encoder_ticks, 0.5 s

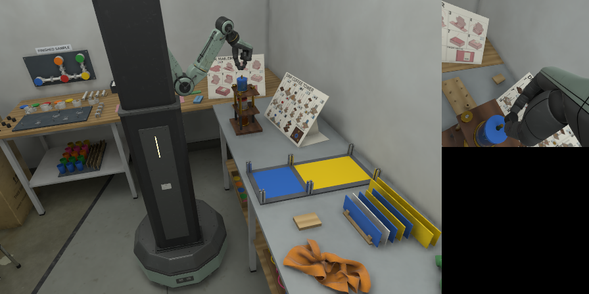R joints 82 17 125 15 -108 -14, 213 -487 378, 1 0 -100, 51 -86 0, 6, tips 19 39 148, 21 74 150, 8 54 75, -13 51 68. Torso joints 781. Base. Camera -1328 -131 885, 83 -11 -54, -18 -98 -7
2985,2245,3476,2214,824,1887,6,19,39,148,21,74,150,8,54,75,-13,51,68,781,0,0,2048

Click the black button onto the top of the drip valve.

2985,2238,3470,2211,836,1883,0,21,51,145,23,63,146,8,54,75,-13,50,68,782,0,0,2048
